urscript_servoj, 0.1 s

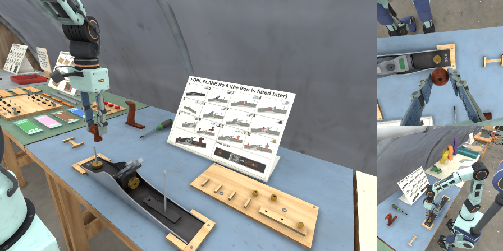R joints -48 9 -18 123 5 48 17, 347 198 147, 0 2 -100, -17 98 2, 41. Torso joints 309. Base. Camera 43 -379 423, 74 53 -41, 59 -80 4
servoj([-0.8325, 0.1548, -0.3063, 2.1499, 0.0808, 0.8351, 0.3021])
rq_move(180)
set_torso([0.309])
set_base([0.000, 0.000, 0.0000])

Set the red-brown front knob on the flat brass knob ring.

servoj([-0.8306, 0.1524, -0.3072, 2.1586, 0.0780, 0.8340, 0.3016])
rq_move(197)
